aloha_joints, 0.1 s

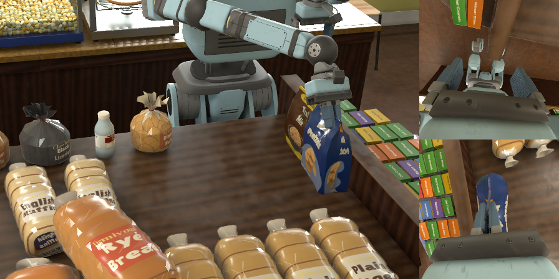R joints 106 -1 -114 33 -81 61 36, 910 -71 192, 58 0 -81, 0 -100 0, 5. L joints 115 24 -91 101 -66 95 -102, 509 53 236, 0 0 -100, 0 -100 0, 94. Torso joints 441. Camera 2099 -785 941, -81 28 -51, 30 95 4
[2.001, 0.420, -1.587, 1.763, -1.154, 1.652, -1.785, 1.00, 1.855, -0.017, -1.996, 0.574, -1.409, 1.060, 0.620, 0.05, 0.441]

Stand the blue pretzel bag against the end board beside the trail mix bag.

[2.001, 0.417, -1.587, 1.762, -1.154, 1.651, -1.784, 1.00, 1.822, -0.075, -1.998, 0.517, -1.418, 1.051, 0.631, 0.07, 0.441]
